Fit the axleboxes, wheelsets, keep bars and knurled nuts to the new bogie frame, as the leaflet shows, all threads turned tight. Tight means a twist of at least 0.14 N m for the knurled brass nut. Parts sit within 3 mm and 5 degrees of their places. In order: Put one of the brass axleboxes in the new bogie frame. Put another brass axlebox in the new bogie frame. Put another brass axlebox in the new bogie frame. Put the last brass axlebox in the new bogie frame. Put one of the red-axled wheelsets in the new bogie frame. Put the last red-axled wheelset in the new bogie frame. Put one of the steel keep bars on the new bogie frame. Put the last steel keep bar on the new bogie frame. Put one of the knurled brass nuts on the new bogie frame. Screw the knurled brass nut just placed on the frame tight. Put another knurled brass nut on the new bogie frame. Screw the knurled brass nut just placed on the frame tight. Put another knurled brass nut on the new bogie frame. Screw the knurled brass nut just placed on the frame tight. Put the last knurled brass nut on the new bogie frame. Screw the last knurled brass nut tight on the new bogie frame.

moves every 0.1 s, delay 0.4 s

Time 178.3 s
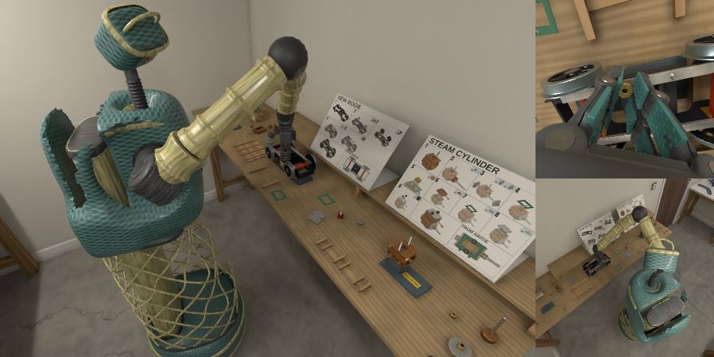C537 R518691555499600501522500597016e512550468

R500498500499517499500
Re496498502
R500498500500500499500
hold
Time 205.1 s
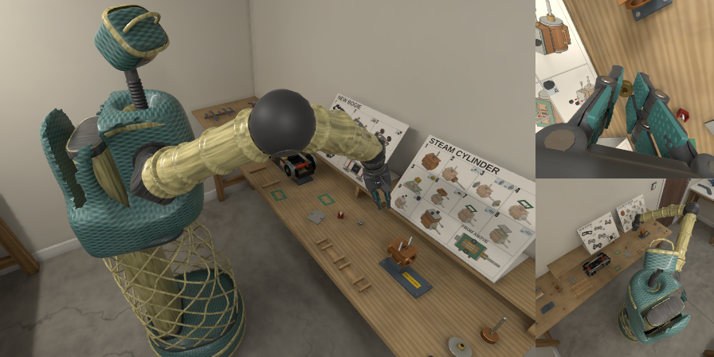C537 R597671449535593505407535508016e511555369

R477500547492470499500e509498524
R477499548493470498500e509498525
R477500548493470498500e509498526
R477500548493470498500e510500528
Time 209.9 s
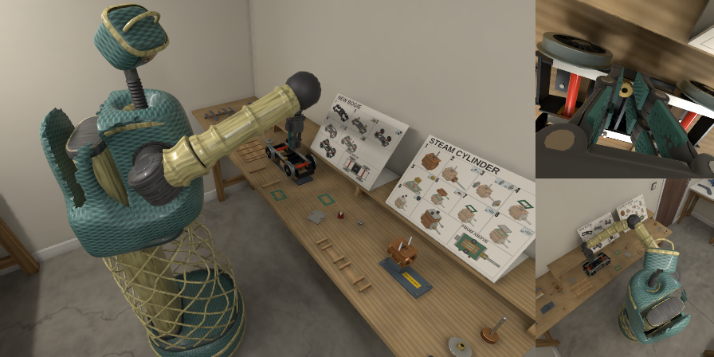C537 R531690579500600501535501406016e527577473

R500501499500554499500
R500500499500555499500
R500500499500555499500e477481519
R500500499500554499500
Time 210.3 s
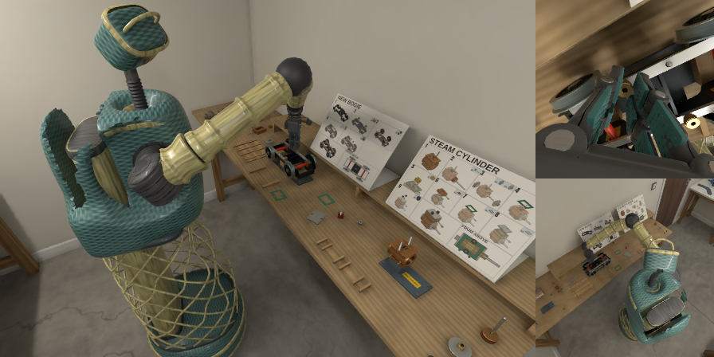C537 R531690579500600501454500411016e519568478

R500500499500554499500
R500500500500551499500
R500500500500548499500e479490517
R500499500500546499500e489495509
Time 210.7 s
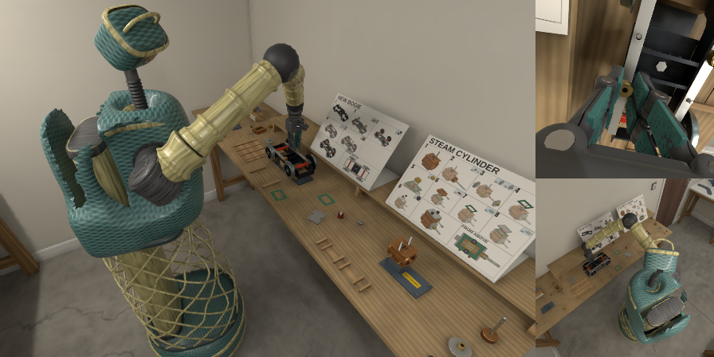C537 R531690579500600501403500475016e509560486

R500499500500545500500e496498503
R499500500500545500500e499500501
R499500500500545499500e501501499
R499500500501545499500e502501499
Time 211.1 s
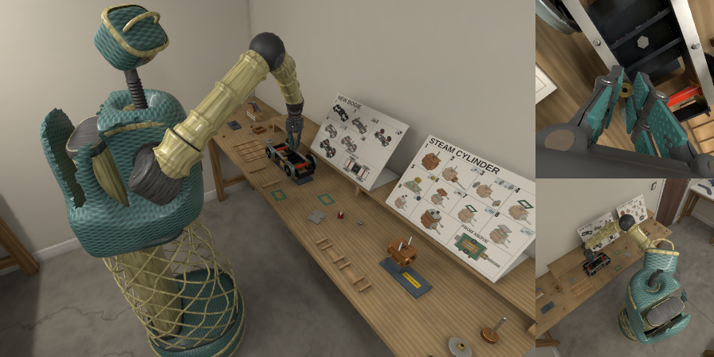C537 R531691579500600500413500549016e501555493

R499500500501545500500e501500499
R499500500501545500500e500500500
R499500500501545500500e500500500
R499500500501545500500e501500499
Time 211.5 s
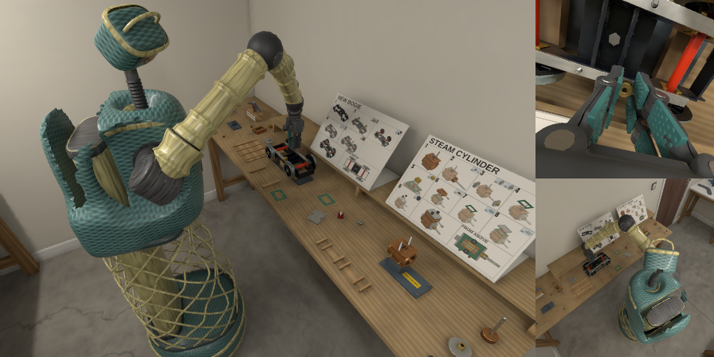C537 R531691579501600500465500594016e501555493

R499500500501545500500e502501498
R499500500501545500500e502501498
R499500500501545500500e501500499
R499500500501537500500e502500498
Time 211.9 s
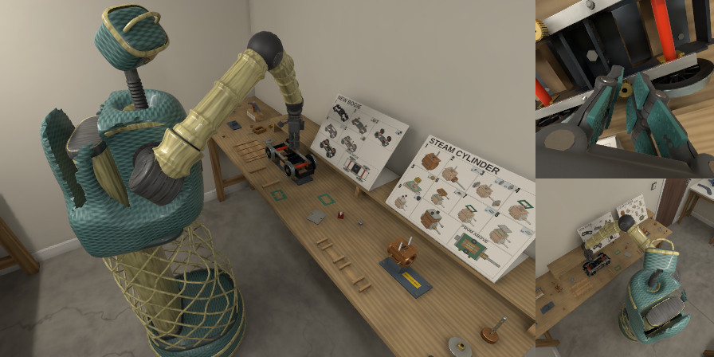C537 R531691579500600500533500594016e500555493

R499500500500518500500
hold
Re502500498
hold
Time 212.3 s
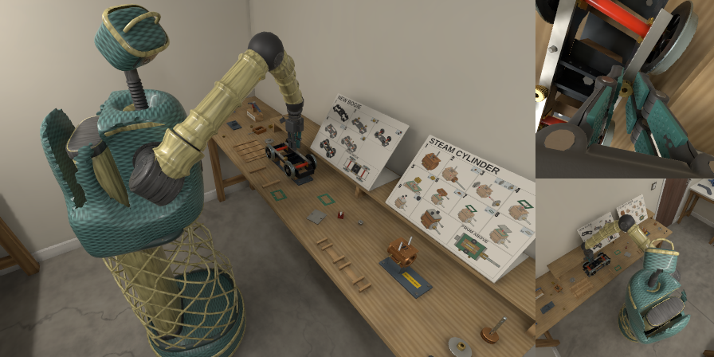C537 R531691579500600500585500553016e501555492

hold
R499496500500500500510
R500493499500496500508
R500492499500476500500e512503487
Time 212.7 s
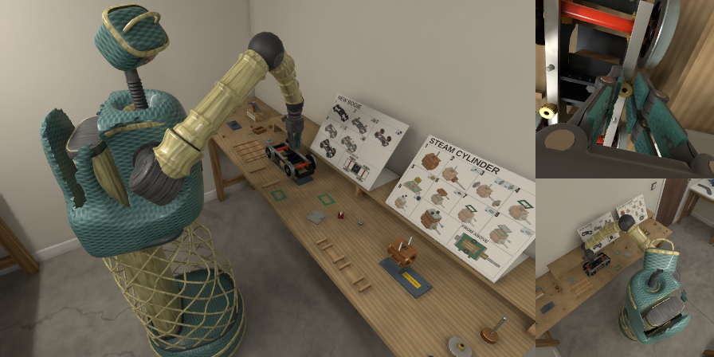C537 R531691579500600500590500544016e502556492

R500497499500456500500e524512480
R501501500499448501500
R501502500499446501500e526519481
R500501500500446500500
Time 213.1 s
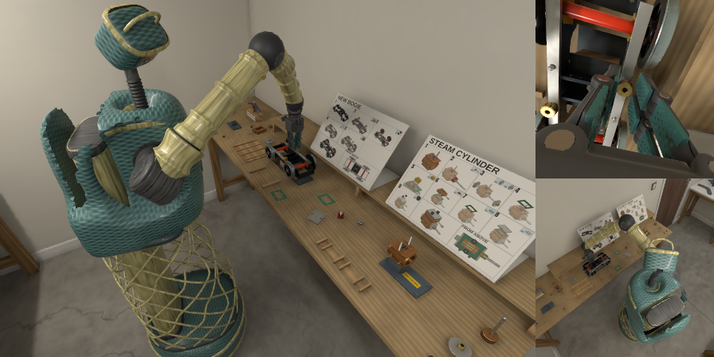C537 R531689579500600500586500551024e503556490

R499500500500446500500e524520482
R499500500499446501500
R500501500499446501500e520522485
R500501501499446500500e519523485
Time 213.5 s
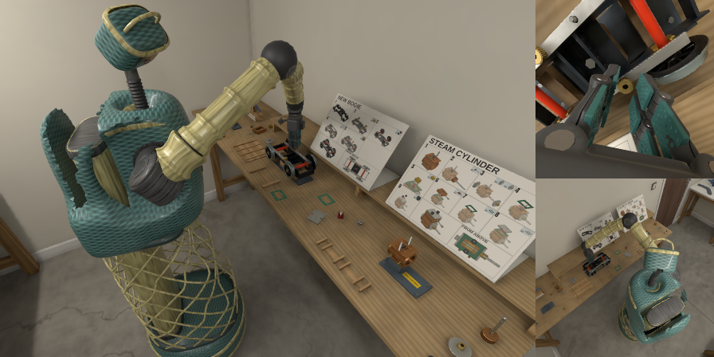C537 R531689579500600500523500597024e515563481

R499500500499446500500
R499500500500446501500e515520488
R499501501500446501500e514521489
R500501500499447500500e512521491
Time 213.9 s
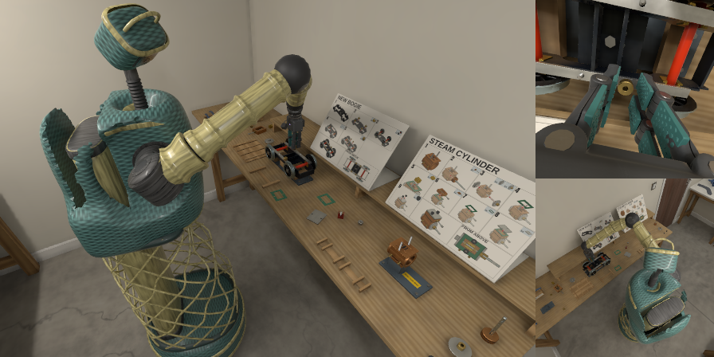C537 R531689579500600500443500582024e524573474

R500500500499448500500
R500500500500449500500e510517492
R499500500500449501500
R499501500499449501500e508517494
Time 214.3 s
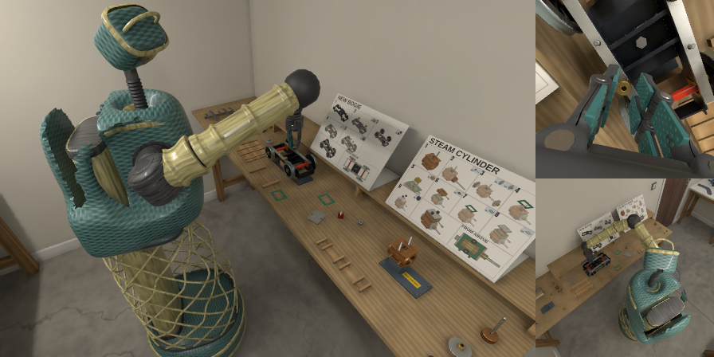C537 R531689579500600500401500514024e530582470

R500501500499448500500e507517495
R500500500500448500500e507516494
R499500500500448500500
R499500500499449500500e505514496
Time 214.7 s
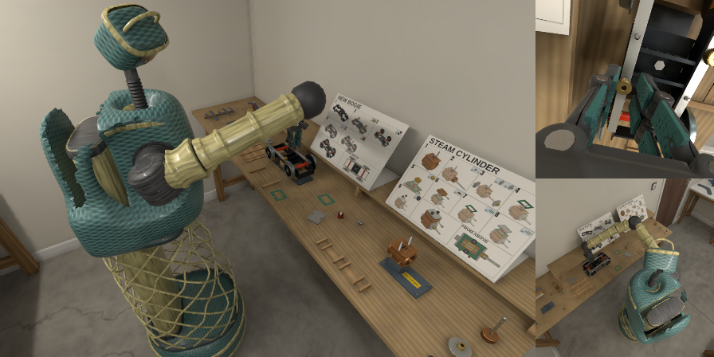C537 R531689579500600500421500439024e534589467

R499500500499449501500
R500500501499448501500e504513496
R500500500500448500500e504513497
R500500500500449500500e504513496
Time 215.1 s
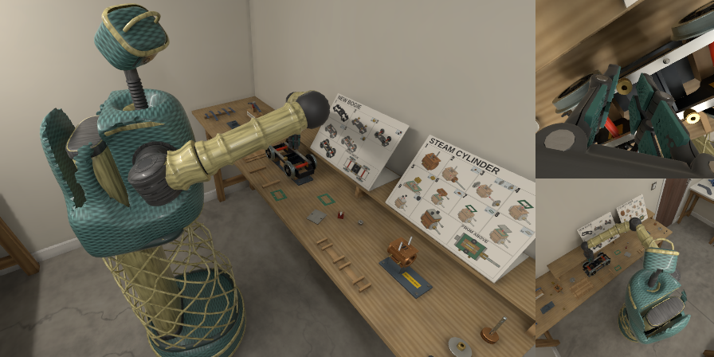C537 R531689579500600500489500401024e537596465

R500500500500450501500
R500502500499457501500e503511498
R500504500499476500500
R499505500
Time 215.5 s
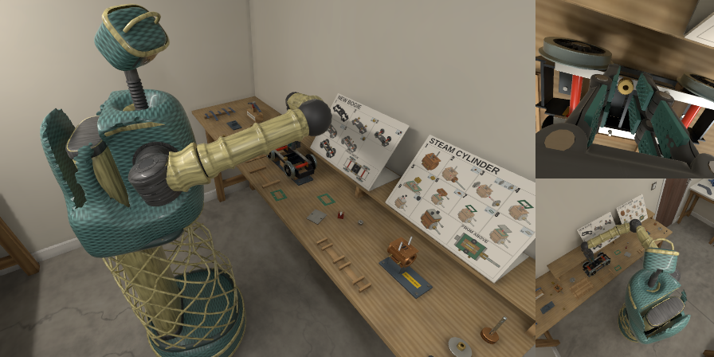C537 R531689579500600500563500422024e539601463

R499503500
hold
hold
hold
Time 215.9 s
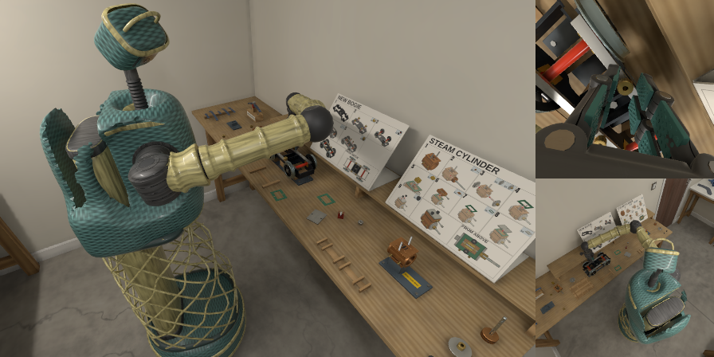C537 R531690579500600500593500462024e539605463

hold
R499500501
hold
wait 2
R500499500500500500476
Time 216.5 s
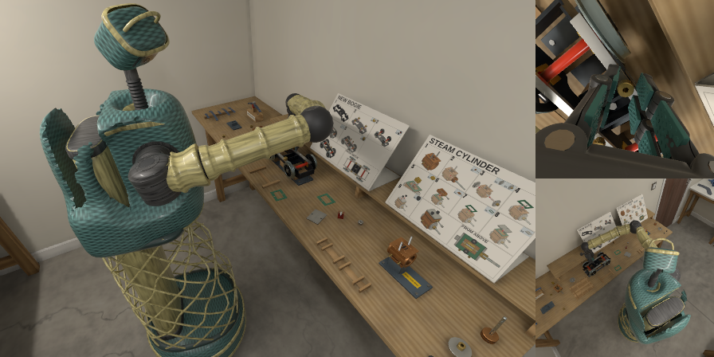C537 R531690579500600500593500462024e539605463

hold
hold
hold
R498500501500506500500
R498500501501525500500e499496501
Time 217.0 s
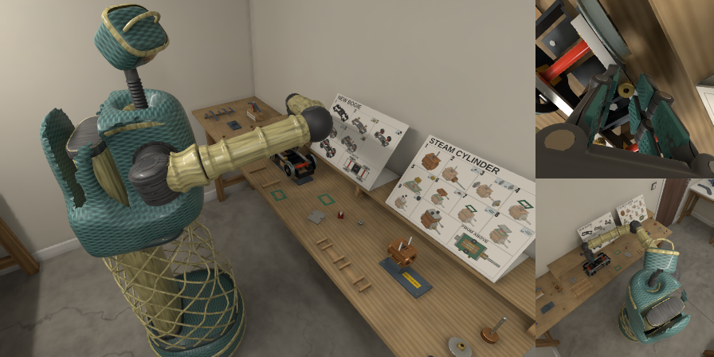C537 R531690579500600500592500462018e539605463

R498500501501542500500
R498500501501549500500e497490503
R498500501500551499500e497491503
R498500501500552499500
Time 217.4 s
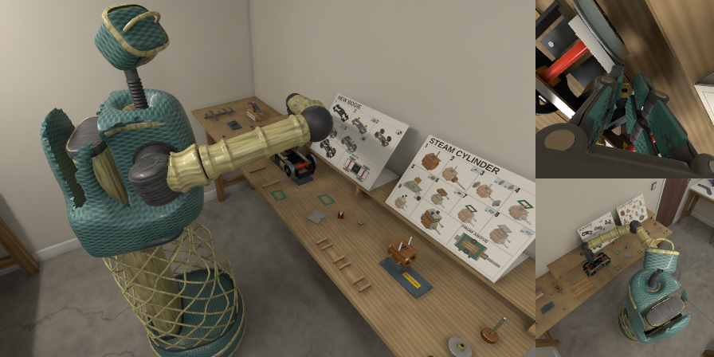C537 R531690579500600500589500454016e539604463

R498500501501553500500e496488504
R498500501501552500500e496489503
R498500501501552499500e495487504
R498500501501552499500
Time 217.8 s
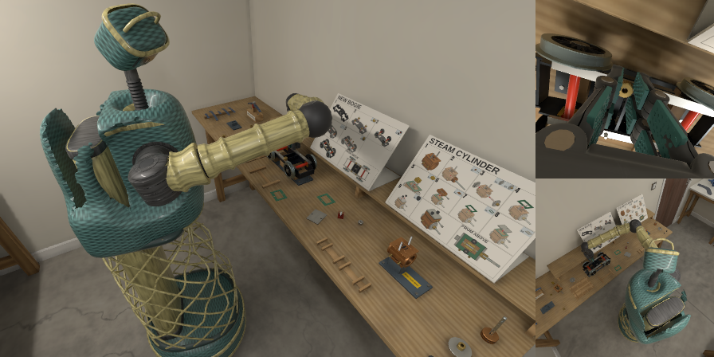C537 R531690579500600500533500406016e537598465

R498499501501552500500e494485505
R499499500500553500500e494486505
R499499500500552500500
R499499500501552499500e492483506
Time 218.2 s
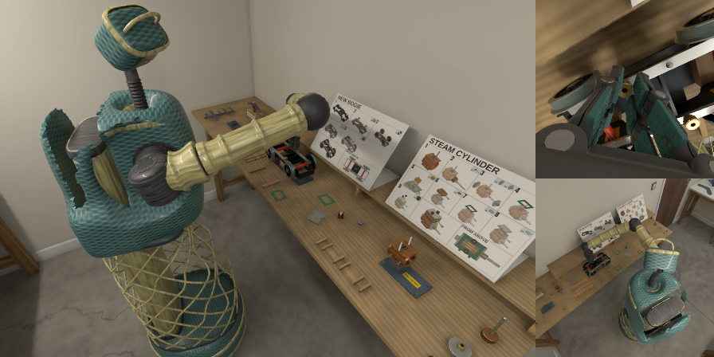C537 R531690579500600500456500410016e535593466

R499499500501552499500
R499499500500552500500e490483508
R499499500500551500500
R499499500500552499500e488481510
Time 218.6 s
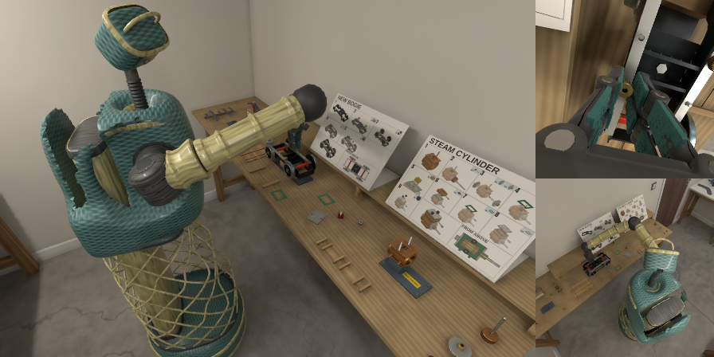C537 R531690579500600500405500469016e532586469

R499499500500553499500
R499499500500554499500e485479512
R499498500500554499500
R499498500501554499500e481478514
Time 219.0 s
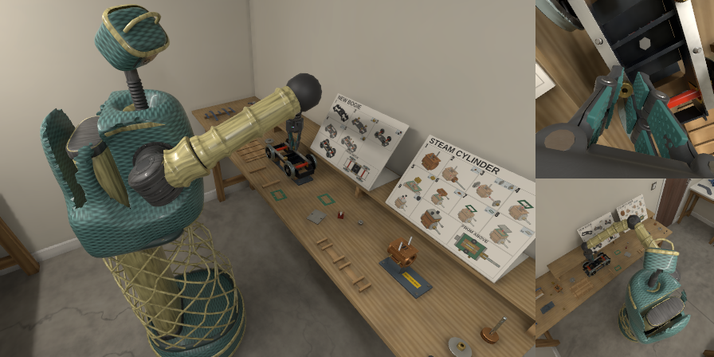C537 R531691579500600500411500546016e527578473

R499498500501554499500
R499498500500554499500e478480517
R499498500500554500500
R500497500501555500500e475479518
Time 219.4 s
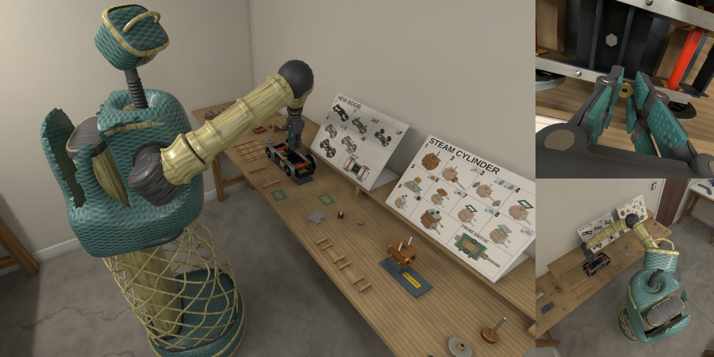C537 R531691579500600500474500597016e520569478

R500497500500554499500e473481520
R499497501500545499500
R500497500500524499500
R500497500500507499500
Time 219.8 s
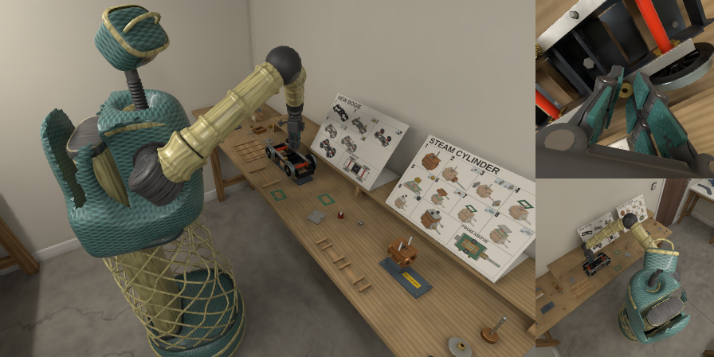C537 R531691579499600500555500584016e510561486

R499497501
hold
R499496501500499500510
R500493500500499500508
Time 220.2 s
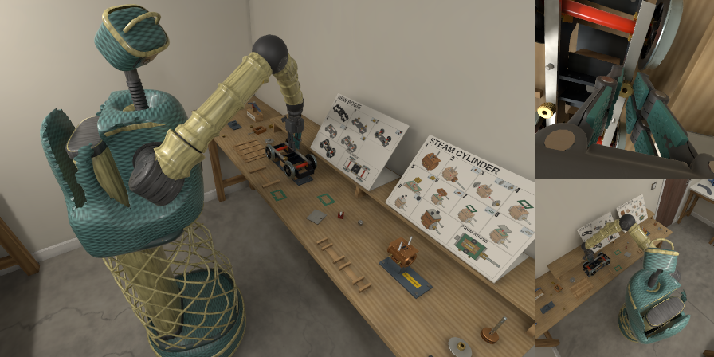C537 R531691579500600500590500544016e504557491

R499492501500491500500e505499493
R499496499500470500500e517508486
R500501499499453500500e525515481
R501501500499446500500
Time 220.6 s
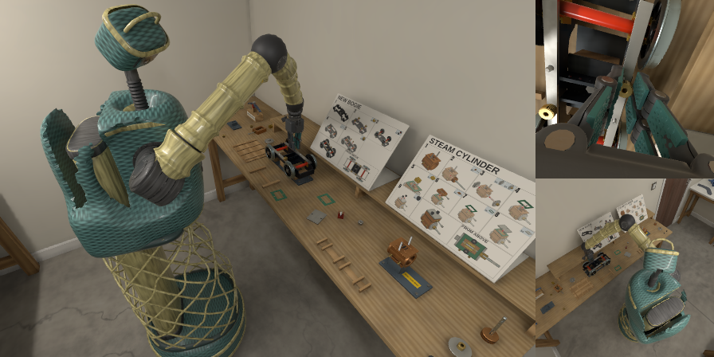C537 R531691580500600500590500544021e503556490

R500501500499445501500e525520481
R499500500500446501500
R500500500500446501500e522521483
R500500500499446500500e521523484
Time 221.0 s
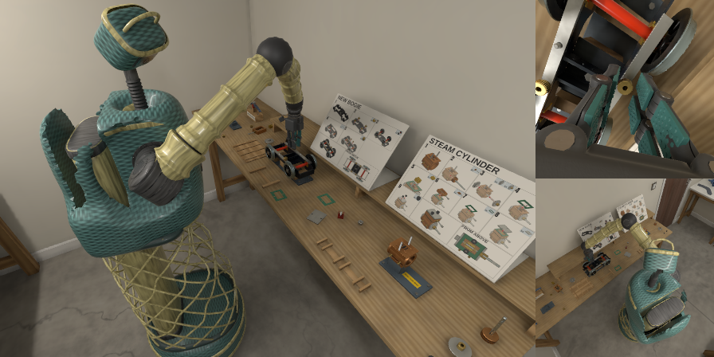C537 R531689579500600500556500583024e512561484

R500501500499447500500
R499501500499446501500e516521488
R499500500499446501500
R500500500500448501500e513520490
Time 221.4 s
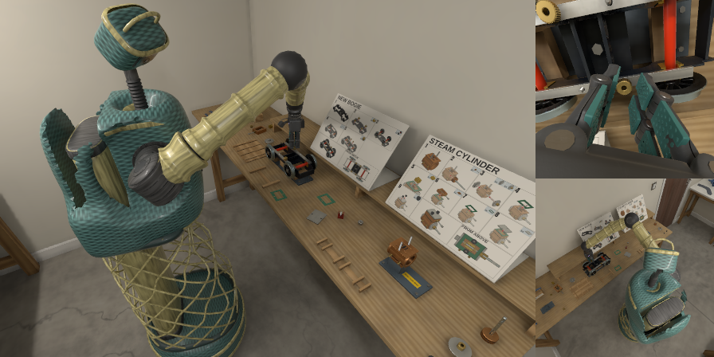C537 R531689579500600500475500597024e522571476

R500500500500449500500e513520489
R500500500500448500500
R500500500499448500500e509517493
R499501501499449500500
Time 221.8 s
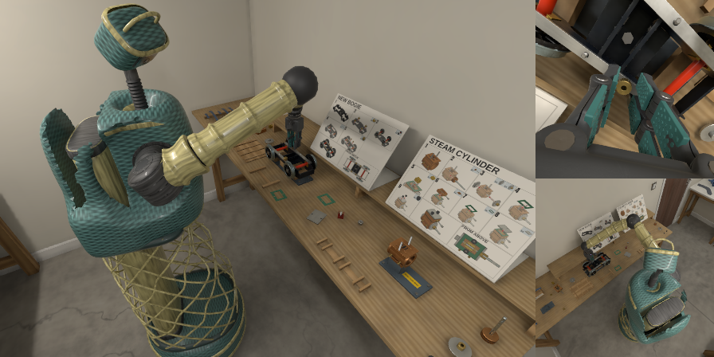C537 R531689579500600500412500548024e529580471

R499501501499449501500e508518494
R500500500499448501500
R500500499500448500500e507515494
R499500500500449500500
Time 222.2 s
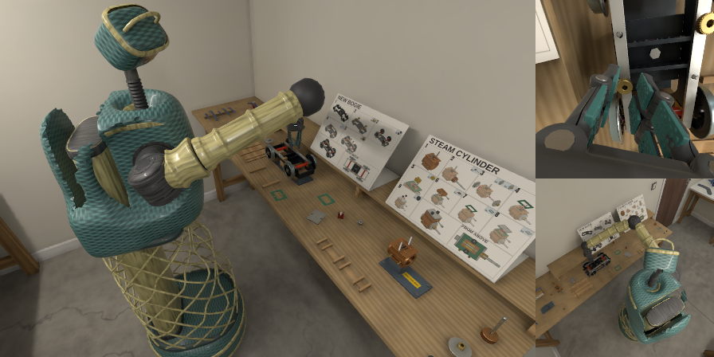C537 R531689579500600500404500471024e533587468

R499500500500448501500e506515495
R500500500499448501500e506517495
R501500500499449500500
R500500500500449500500e504513497
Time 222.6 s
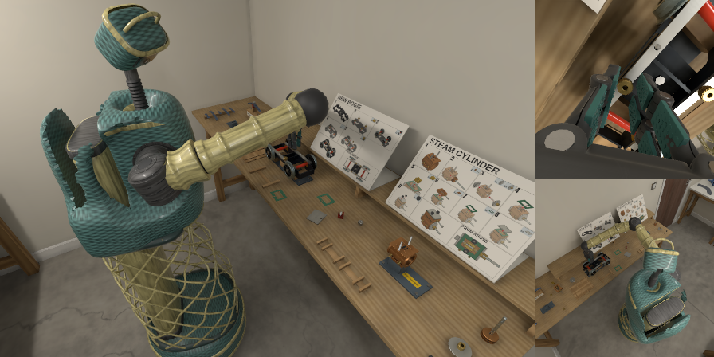C537 R531689579500600500455500411024e536594465

R499499500500448500500
R500500500499449501500e503512498
R500500501499450501500
R500503500500460500500e503511498
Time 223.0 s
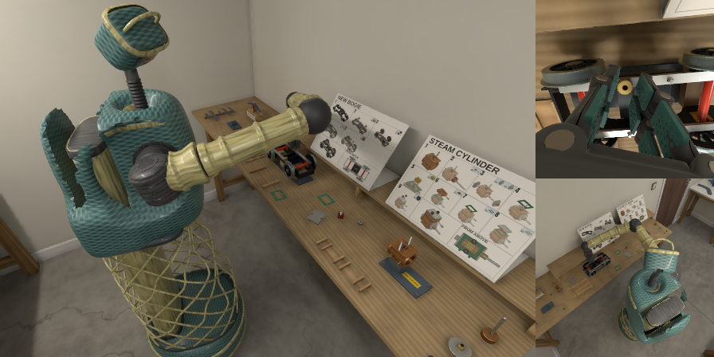C537 R531689579500600500531500405024e538600463

R499504500500480500500
R499506500
R500504500500500500500
hold
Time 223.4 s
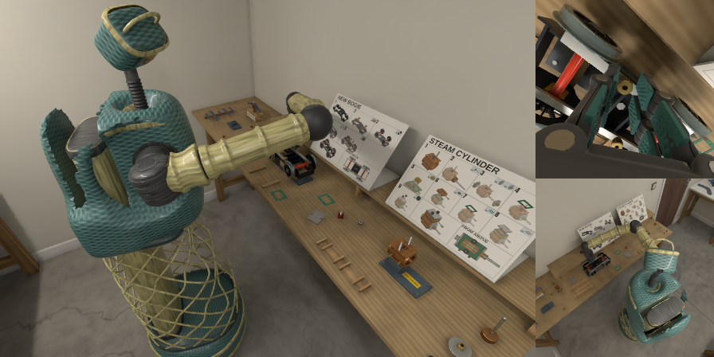C537 R532689579500600500588500453024e539605462

hold
R499499500500500500476
hold
hold
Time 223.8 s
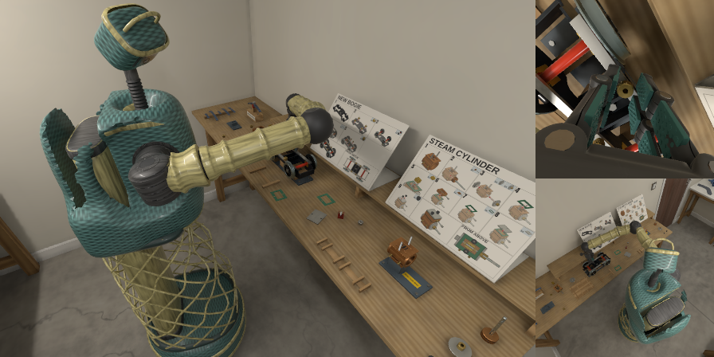C537 R531691579500600500593500462024e540606463

hold
R499500501500502500500
R499500501500519500500
R499500501501539500500e498492502
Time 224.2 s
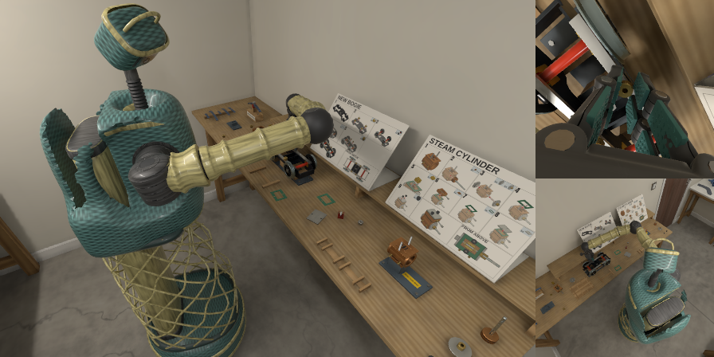C537 R532690579500600500593500462016e540606463

R499500501501547499500e498492502
R499500501500549499500e497491503
R499500501500550500500
R499500501501551499500e497490502
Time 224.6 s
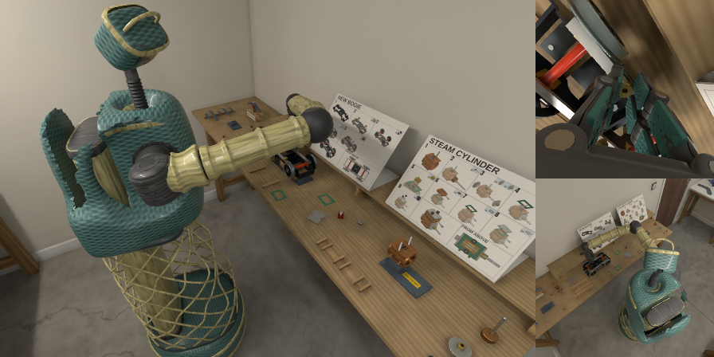C537 R532690579500600500583500444016e539604463

R499500501501552499500
R499500501501552500500e496488504
R499500501500552500500
R499499501500552499500e494485505
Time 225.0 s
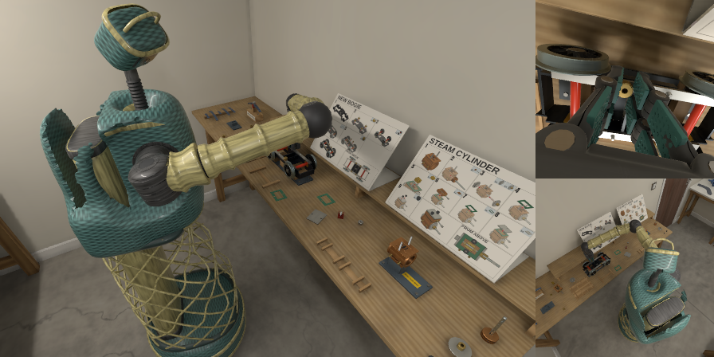C537 R531691579500600500522500402016e538600464

R498499501501552499500
R499499500501552499500e494485504
R499499500501552500500
R499499500500552500500e493485506
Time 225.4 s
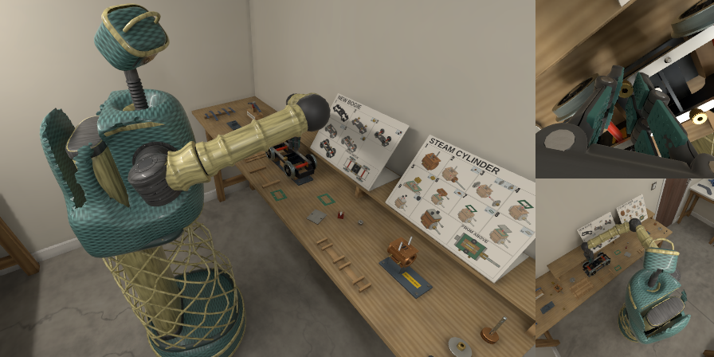C537 R531691579500600500445500416016e535593466

R499499500500551499500
R499499500500552499500e490483508
R499499500501552499500
R499499500501552500500e489482509
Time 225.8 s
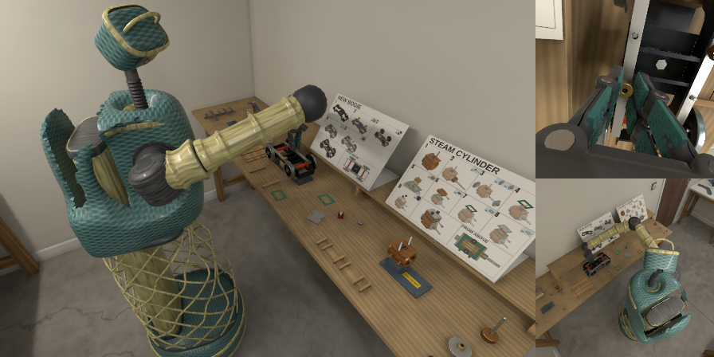C537 R531691579500600500402500481016e533587469

R499499500500553500500e488482511
R499499500500554499500
R499499500500554499500e483479513
R499499500500555499500
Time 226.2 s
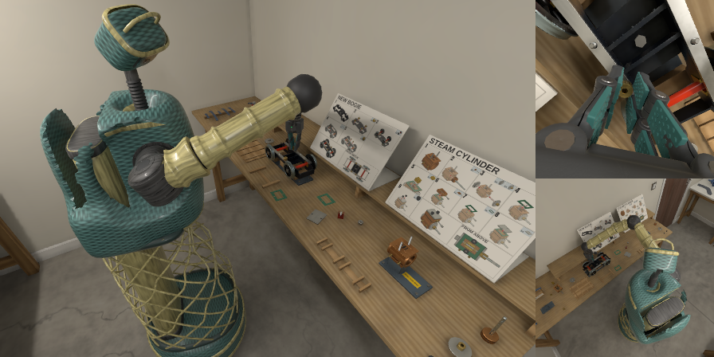C537 R531691579500600500418500557016e528579472

R499499500500555500500e481479515
R499498500500554499500e480480516
R499498500500554499500
R499498500501554499500e475480518
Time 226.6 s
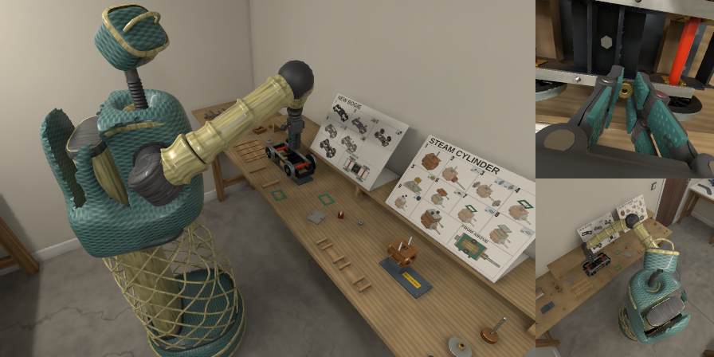C537 R531691579500600500487500599016e520570478

R499498500501551499500
R499498500500533499500
R499498500499512499500
R499498500500502500500
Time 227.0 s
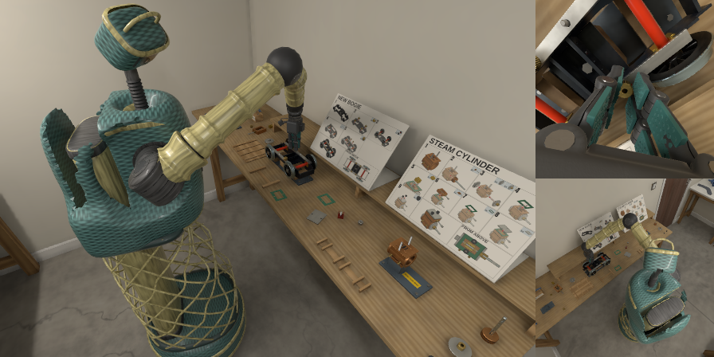C537 R531691579499600500565500576016e511562485

R499498501
R499497501500499500510
R499494501500499500508e502499497
R499491501500497500500e504498494
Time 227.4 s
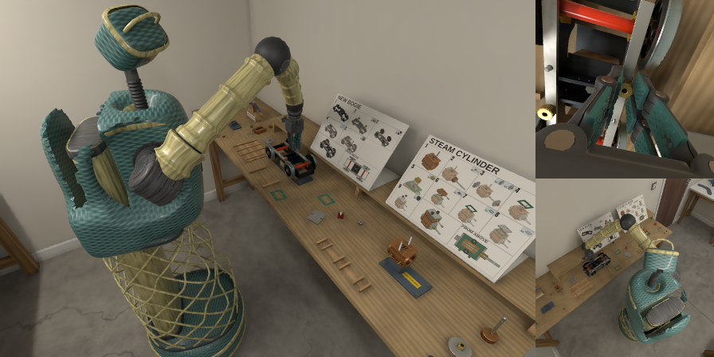C537 R531691579500600500590500544016e506558489

R500494499500479500500e512505489
R501499499500458501500e521514483
R502501499499448501500e525519481
R501500500499445500500
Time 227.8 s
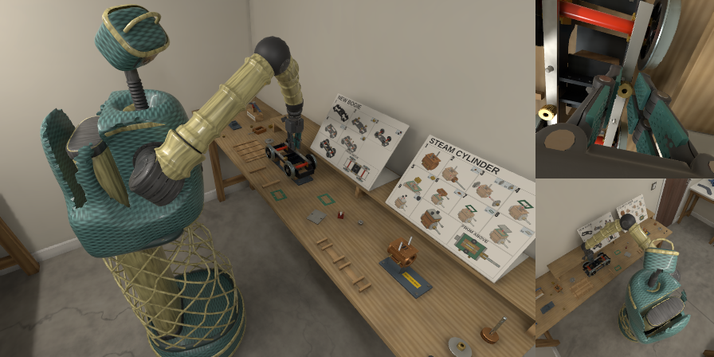C537 R531690580500600500589500545024e506558488

R499500500499445500500e523521483
R499500500499446501500
R500501500500446501500e519522485
R500501500500446501500e518522486
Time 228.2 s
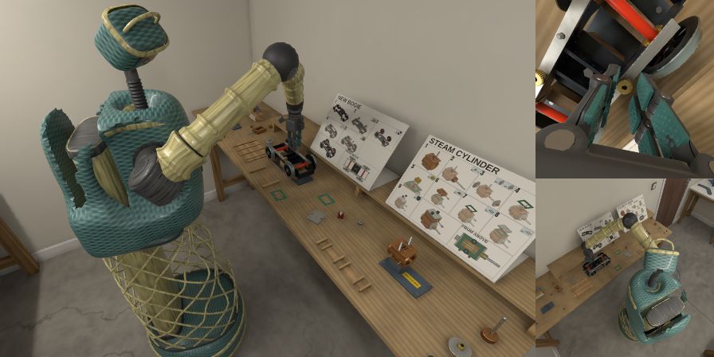C537 R531689579500600500545500589024e516564481

R500500500499446500500e516521488
R500500500499447500500
R499501500499447500500e513521489
R500500500500448501500
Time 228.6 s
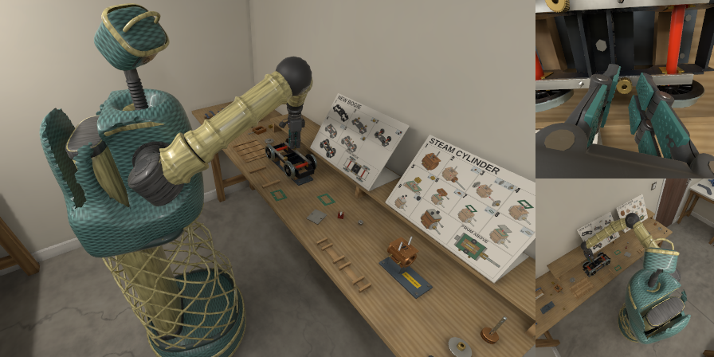C537 R531689579500600500463500593024e525574474

R500501500500449501500e510518492
R500500500500448500500e509517493
R499500500499448500500
R499500500499449500500e507516495
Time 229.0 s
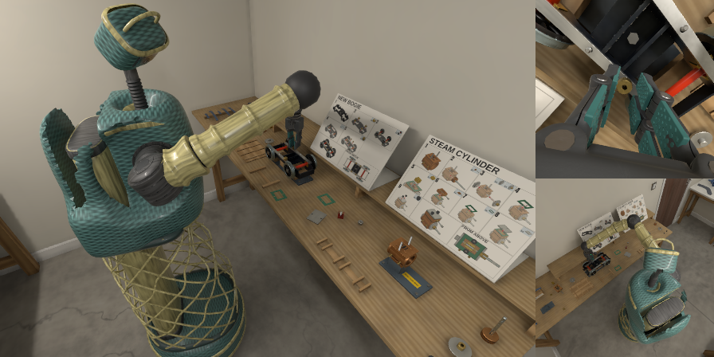C537 R531689579500600500407500536024e531583469

R500500500499449500500
R500501500500449501500e507516495
R500500501500449501500e507517494
R500500500499448500500e505515496
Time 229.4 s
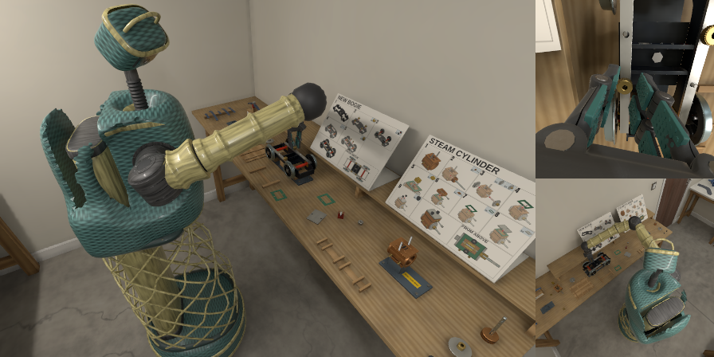C537 R531689579500600500409500459024e534590467

R499500500499448500500
R499500500500449501500e504511496
R500500500500449501500e505514496
R500500500500450500500e504513497
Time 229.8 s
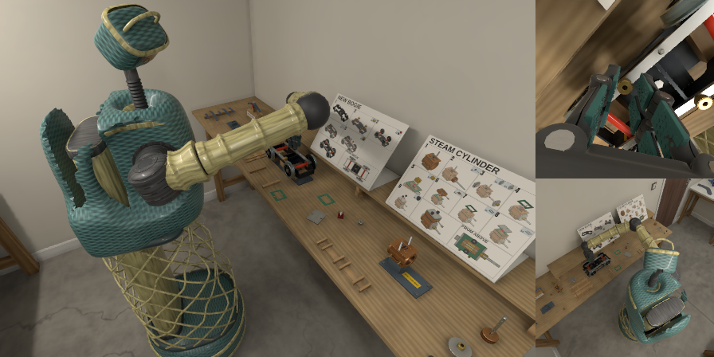C537 R531689579500600500465500406024e537597464

R500500500500451500500
R500500500499451500500e502509499
R499500500499453500500e503512498
R499504500500469500500
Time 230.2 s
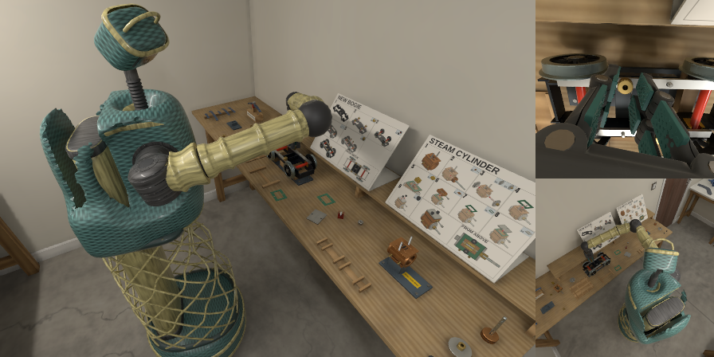C537 R531689579500600500542500409024e539602463

R500507500500489500500
R500505500
hold
hold
